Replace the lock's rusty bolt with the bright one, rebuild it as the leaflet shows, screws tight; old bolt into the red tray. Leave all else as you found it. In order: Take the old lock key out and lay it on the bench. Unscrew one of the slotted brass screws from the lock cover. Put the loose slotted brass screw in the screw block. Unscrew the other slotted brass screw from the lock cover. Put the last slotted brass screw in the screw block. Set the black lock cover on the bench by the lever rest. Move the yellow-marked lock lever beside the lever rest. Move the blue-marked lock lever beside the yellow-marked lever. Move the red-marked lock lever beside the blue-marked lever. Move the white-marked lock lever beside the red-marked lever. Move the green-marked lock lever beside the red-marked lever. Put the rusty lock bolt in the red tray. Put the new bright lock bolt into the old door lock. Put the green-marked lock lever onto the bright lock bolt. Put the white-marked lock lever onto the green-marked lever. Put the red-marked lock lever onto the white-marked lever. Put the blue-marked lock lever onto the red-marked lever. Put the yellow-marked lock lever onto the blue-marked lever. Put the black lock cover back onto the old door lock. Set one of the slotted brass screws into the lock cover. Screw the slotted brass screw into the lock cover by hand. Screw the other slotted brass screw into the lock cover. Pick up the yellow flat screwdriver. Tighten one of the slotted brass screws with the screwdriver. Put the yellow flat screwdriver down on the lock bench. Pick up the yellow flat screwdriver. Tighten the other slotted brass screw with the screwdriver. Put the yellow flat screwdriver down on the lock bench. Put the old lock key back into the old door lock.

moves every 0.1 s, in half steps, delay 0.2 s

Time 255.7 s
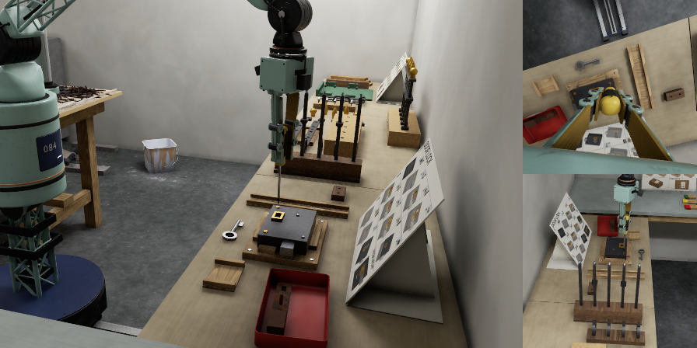C520 R520594547500600500562500579031e426450590

R498508500
R498506500
R500508500
hold
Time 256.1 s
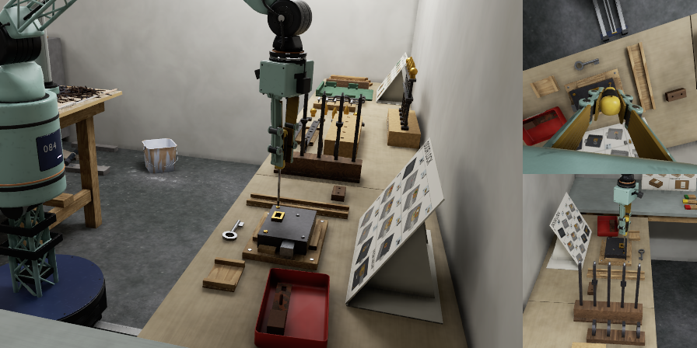C520 R520596547501600500562500578031e427451589

hold
hold
R498502500
R498496500
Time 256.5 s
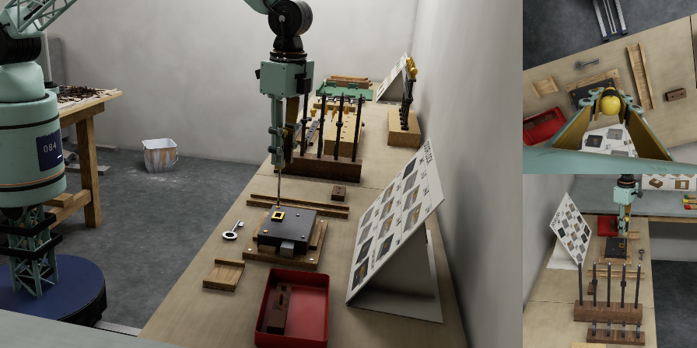C520 R520596547500600500562500578030e427452589

R498494500
R500496500
R502502500
R500506502
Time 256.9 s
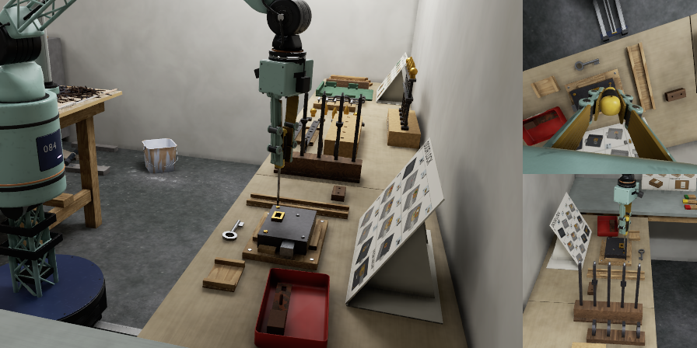C520 R520595547501600500562500578030e427451590

R500508502
R500506500
R500504500
hold
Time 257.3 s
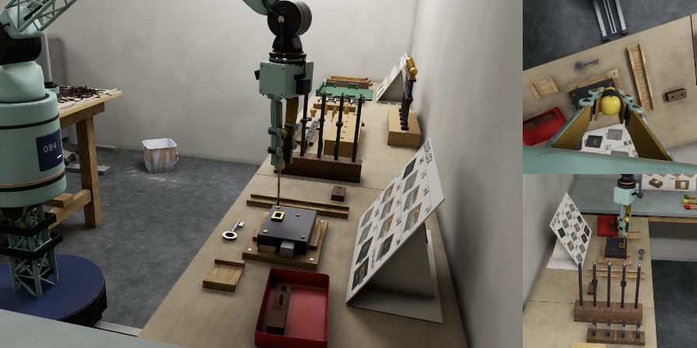C520 R520596547500600500562500578030e427451590

hold
R500506500500516500500
R500508498500530500500
R498508498500536500500
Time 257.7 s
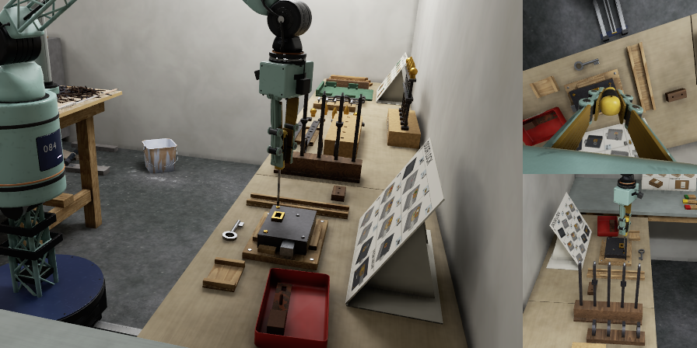C520 R520596547500600500563500577030e427451590

R498508500500536500500
R498508500500536500500
R498508500500536500500
R498508500500538502500
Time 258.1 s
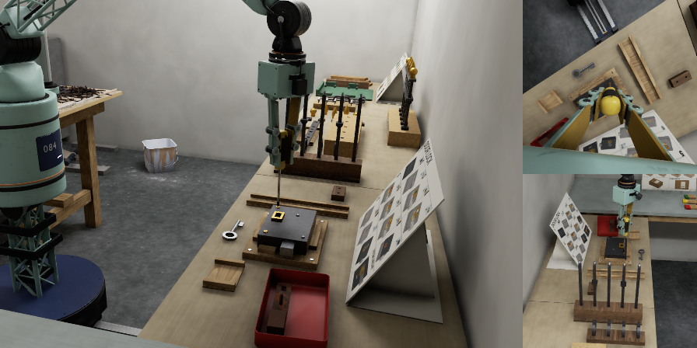C520 R519596547500600500581500559030e427451589

R498508500500536502500
R498508500500528500500
R498508500500518500500
R498508500500514500500
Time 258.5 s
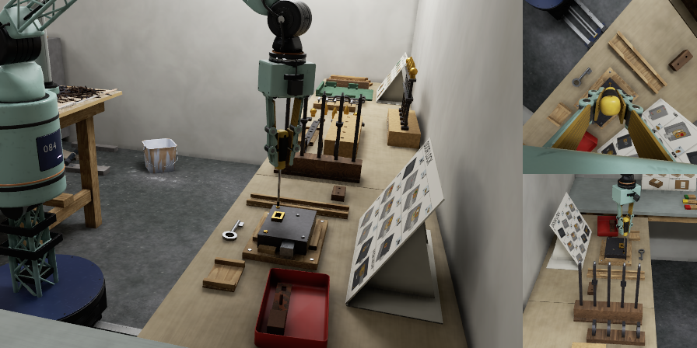C520 R519596547500600500593500537030e427452590

R500508500500514502500
R500508500500516500500
R500508500500516500500
R498508500500514500500
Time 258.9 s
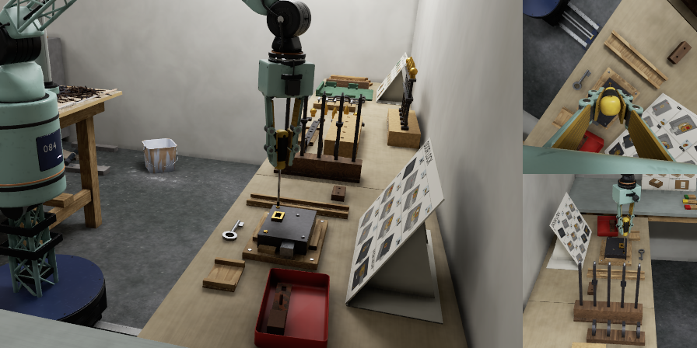C520 R519596547500600500596500528030e427451590

R498508500500514500500
R498508500500516500500
R498508500500516502500
R500508500500514502500
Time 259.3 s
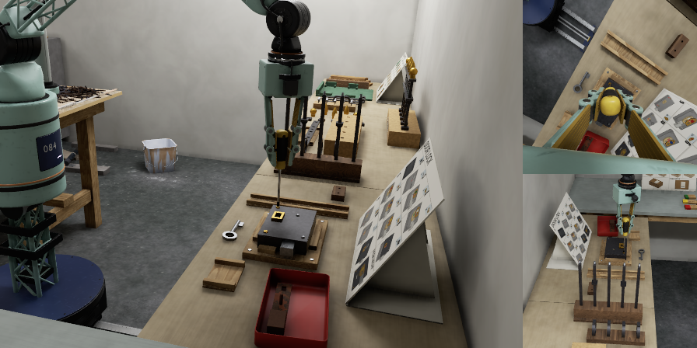C520 R519596547501600500598499519030e427451589

R500508500500516500500
R498508500500526500500
R498508500500534500500
R498506500500538502500
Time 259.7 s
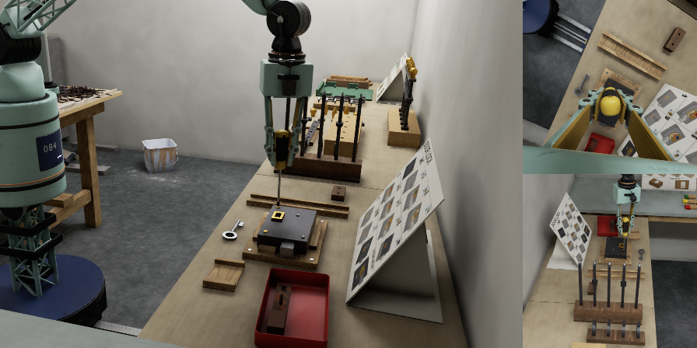C520 R519597547500600500600500509031e427451589

R498506500500540502500
R498506500500540500500
R498506502500536500500
R498504502500522500500
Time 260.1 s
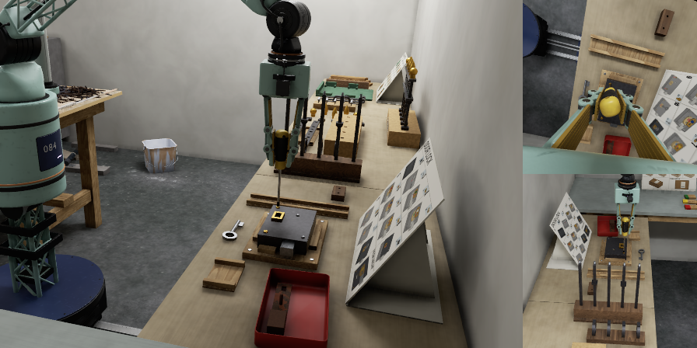C520 R519597547500600500599500483031e427451589

hold
hold
R500504500500496502500
R500502498500490502500
R500492498500490500500
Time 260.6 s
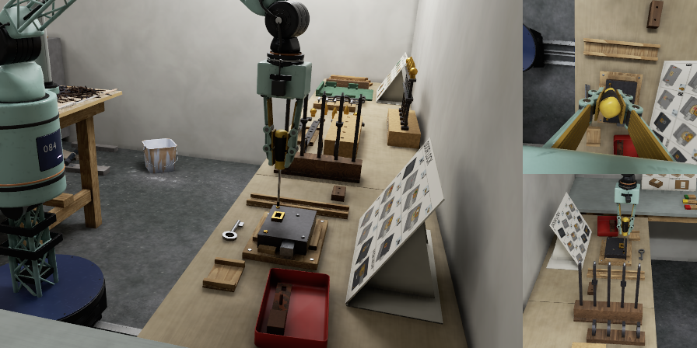C520 R519597547501600500596500471030e427451589

R500484500500490500500
R500478502500482500500
R500482500498468500500
R500490500500452500500
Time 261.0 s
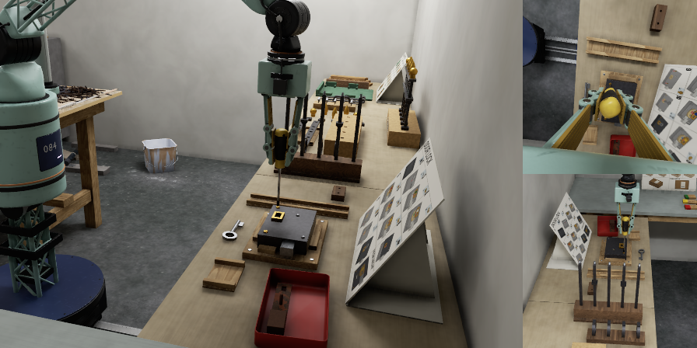C520 R519595547500600501598500478030e426450589

R502496502500442500500
R502500500500436500500
R500498502500436500500
R500498502500436500500
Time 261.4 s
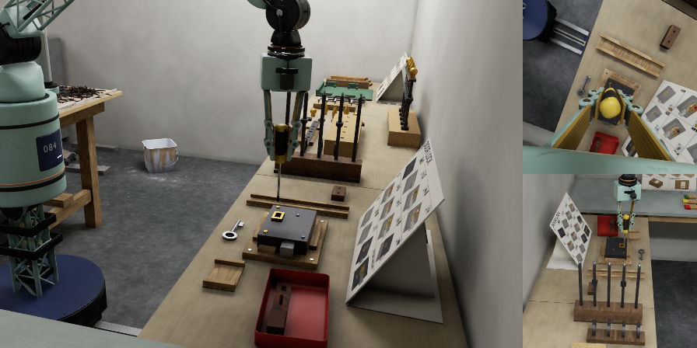C520 R519593547500600500599500511030e426449590

R500500502500436500500
R502500500500436500500
R500500500500436500500
R500500502500434500500
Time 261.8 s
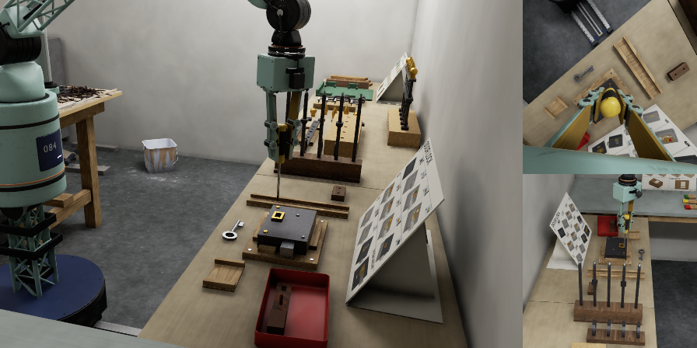C520 R519593548500600500582500557030e426449590

R500500502500434500500
R502498502500436500500
R500500500500436500500
R500500500500436500500
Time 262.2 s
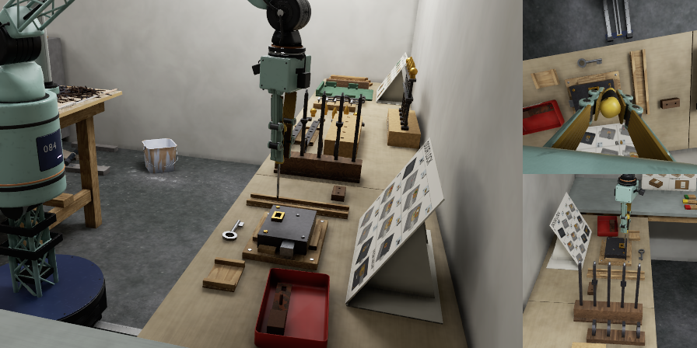C520 R519593548500600500546500589030e426449590

R500500500500436500500
R500498502500434500500
R500500502500434500500
R500500502500436500500
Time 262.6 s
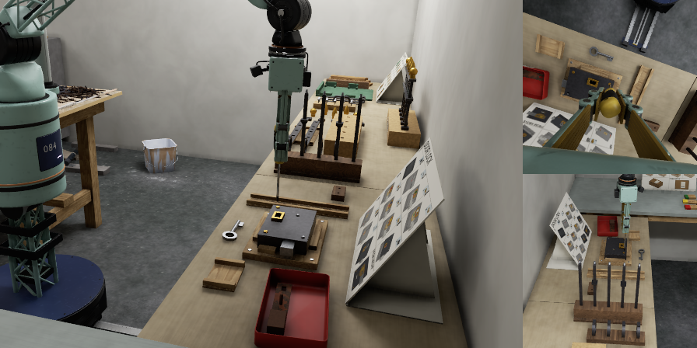C520 R519593548500600500499500600030e426449590

R502500500500436500500
R500500500500436500500
R500500502500436500500
R500500502500436500500
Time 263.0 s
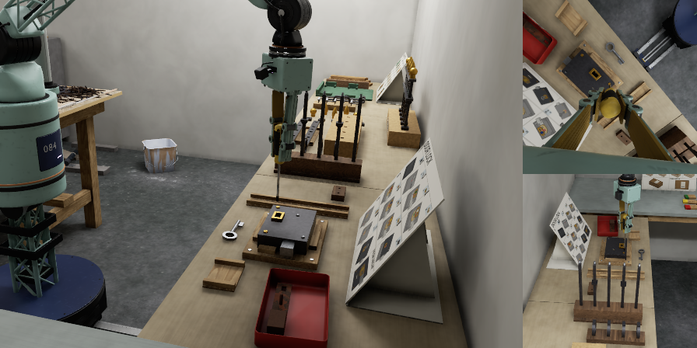C520 R519593548500600500451500587030e426449591

R500498502500436500500
R500500500500444500500
R500500500500456500500
R500500500500470500500
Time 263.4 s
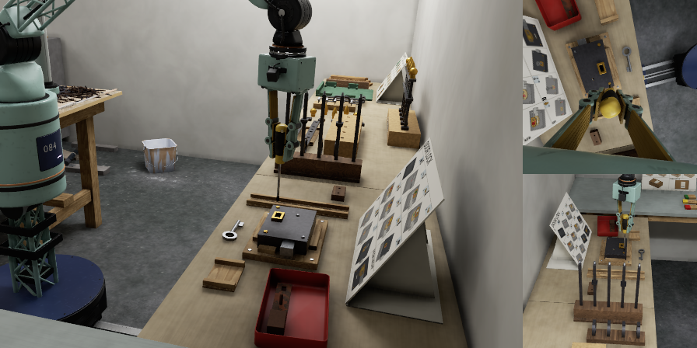C520 R519593549500600500416500554030e426449591

R500498500500482500500
R500498500500490500500
hold
R500500500500498500500
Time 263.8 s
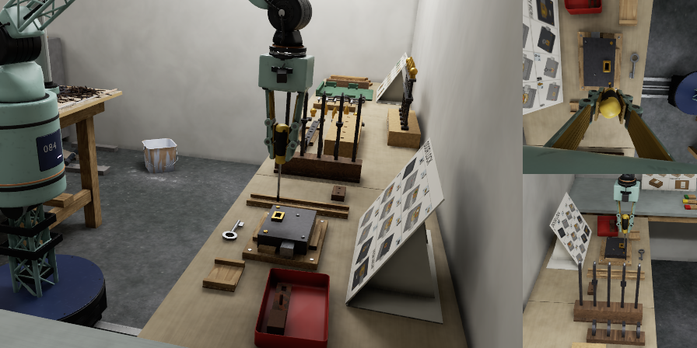C520 R519593549500600500405500532030e426449591

hold
hold
hold
R500500498
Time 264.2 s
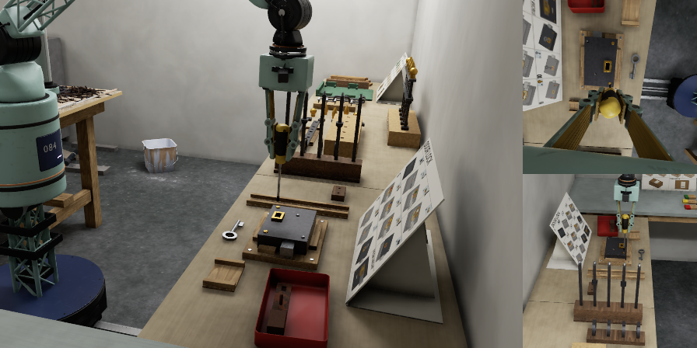C520 R519593549500600500404500529030e426449591

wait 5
R500498500
hold
R500498500
hold
hold
R500490500
R500484504500502498500
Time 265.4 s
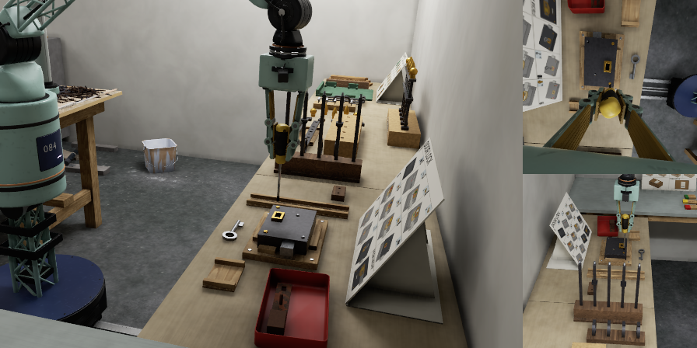C520 R519593548500600500404500529030e426449591

R500482522495508492500
R499488544488514485500
R495490569485522475500
R497494583486526465500
